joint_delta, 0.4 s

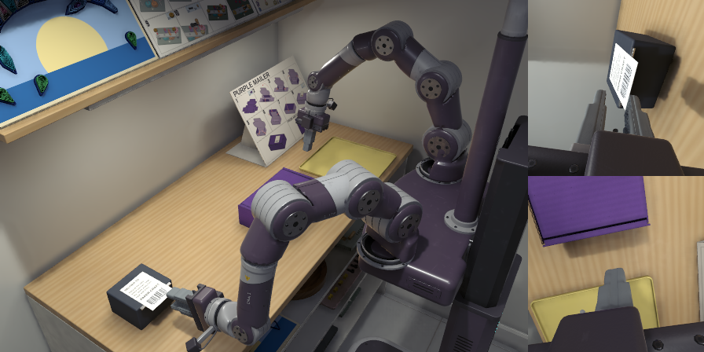R joints 4 18 29 87 15 42 -104, 484 -174 152, 8 17 -98, 100 -2 7, 0. L joints 66 47 25 99 -67 -72 -81, 424 516 109, 97 1 -25, -25 0 -97, 24. Torso joints 721. Base. Camera -198 1006 962, 49 -67 -56, -82 -57 -3

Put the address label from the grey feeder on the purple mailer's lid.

R500499500501500500499500 L450559494436542511507500 B500500500
